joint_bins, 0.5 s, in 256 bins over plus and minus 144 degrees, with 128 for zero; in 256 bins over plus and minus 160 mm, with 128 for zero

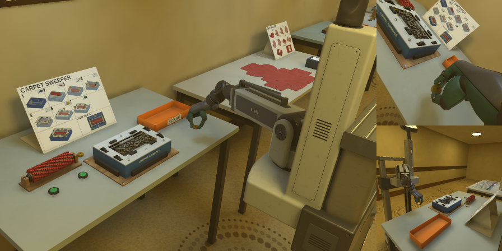R joints 26 82 13 32 -60 -57, 588 -152 89, 0 1 -100, 93 37 1, 20, tips 15 29 122, 24 63 123, 6 64 122, -8 28 64, -18 31 56. Torso joints 709. Base. Camera -285 1101 912, 52 -71 -48, -78 -62 8

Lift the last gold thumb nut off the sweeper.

128 121 140 131 134 123 13 128 128 128 128 128 128 128 128 128 128 128 128 128 128 128 128 128 128 128
